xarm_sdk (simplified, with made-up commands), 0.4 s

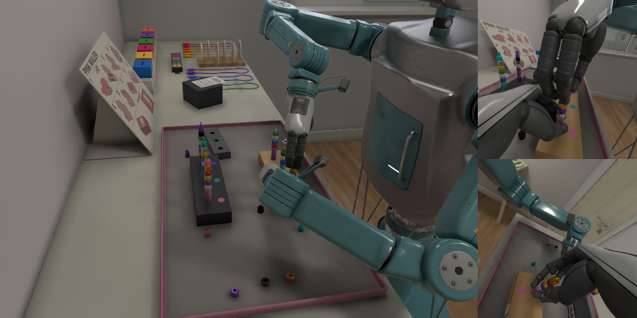R 434 77 137, 0 -1 -100, 49 87 -1, 22, tips 15 28 124, 24 65 125, 7 65 125. L 436 79 64, -64 -38 -67, -50 87 -1, 6, tips 15 -36 124, 23 -56 125, 6 -59 125. Base. Camera 686 693 547, -17 -83 -54, -98 18 3
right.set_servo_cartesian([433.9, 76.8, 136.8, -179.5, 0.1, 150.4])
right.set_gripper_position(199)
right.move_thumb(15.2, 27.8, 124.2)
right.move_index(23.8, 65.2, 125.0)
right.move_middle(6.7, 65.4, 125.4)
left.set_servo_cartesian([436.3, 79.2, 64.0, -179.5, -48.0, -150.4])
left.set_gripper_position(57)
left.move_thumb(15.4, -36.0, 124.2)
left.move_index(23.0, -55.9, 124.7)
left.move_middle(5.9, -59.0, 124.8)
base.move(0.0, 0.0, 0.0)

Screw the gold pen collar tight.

right.set_servo_cartesian([434.8, 78.1, 137.2, -179.9, -0.1, 192.3])
right.set_gripper_position(121)
right.move_thumb(15.2, 32.8, 124.2)
right.move_index(23.8, 61.2, 125.0)
right.move_middle(6.7, 60.4, 125.4)
left.set_servo_cartesian([435.9, 79.2, 63.7, -179.5, -48.1, -150.4])
left.set_gripper_position(0)
left.move_thumb(15.7, -45.0, 121.7)
left.move_index(22.4, -52.4, 123.6)
left.move_middle(5.8, -52.7, 122.1)
